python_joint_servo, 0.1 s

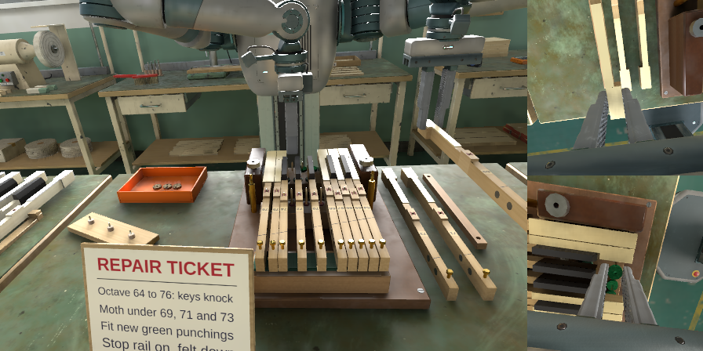R joints 103 16 -100 116 -82 79 10, 470 7 84, 0 0 -100, -100 2 0, 21. L joints 107 59 -99 125 -80 90 -115, 482 297 130, 0 0 -100, -1 -100 0, 22. Torso joints 640. Camera 1178 0 372, -89 -8 -45, -6 100 -7
right.servo_j([1.798, 0.280, -1.749, 2.032, -1.431, 1.374, 0.168])
right.gripper.move(0.021)
left.servo_j([1.871, 1.027, -1.725, 2.186, -1.388, 1.563, -2.008])
left.gripper.move(0.022)
torso.move(0.640)

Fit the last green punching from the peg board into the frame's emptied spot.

right.servo_j([1.792, 0.277, -1.753, 2.034, -1.440, 1.369, 0.172])
right.gripper.move(0.017)
left.servo_j([1.872, 1.029, -1.724, 2.190, -1.392, 1.561, -2.006])
left.gripper.move(0.000)
